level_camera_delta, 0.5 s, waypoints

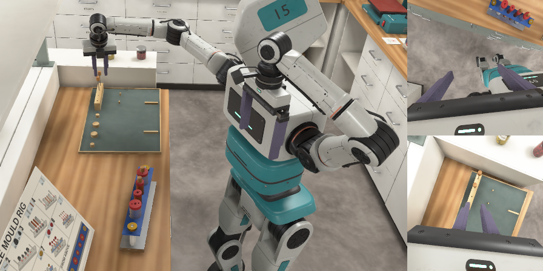R -364 984 1722, -7 96 28, 96 -1 27, 30. L 192 715 957, 0 100 0, -47 0 88, 128. Base. Camera 1169, 4 60 80, 100 -7 0

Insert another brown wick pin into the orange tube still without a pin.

R471535572503497502500 L500500500 B500500500
